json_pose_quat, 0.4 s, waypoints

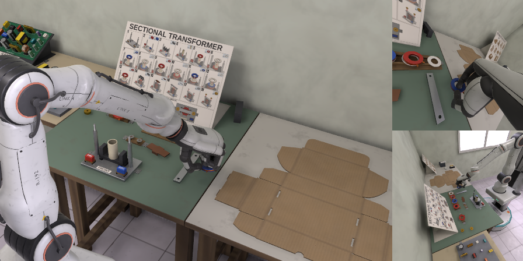R 519 -225 37, 5 -7 -100, 63 -77 9, 0, tips 24 52 154, 26 79 157, 9 64 89, -14 61 79, -31 60 72. Base. Camera -444 -493 899, 77 24 -58, 33 -94 5
{"arm": {"position": [0.519, -0.225, 0.037], "rotation": [0.044, 0.940, 0.338, 0.013], "gripper": 0.000, "thumb": [0.024, 0.052, 0.154], "index": [0.026, 0.079, 0.157], "middle": [0.009, 0.064, 0.089], "ring": [-0.014, 0.061, 0.079], "little": [-0.031, 0.060, 0.072]}, "base": [0.000, 0.000, 0.000]}

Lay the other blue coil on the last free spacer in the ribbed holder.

{"arm": {"position": [0.557, -0.246, 0.040], "rotation": [0.043, 0.884, 0.464, 0.024], "thumb": [0.027, 0.068, 0.146], "index": [0.029, 0.063, 0.148], "middle": [0.009, 0.063, 0.089], "little": [-0.030, 0.060, 0.072]}}
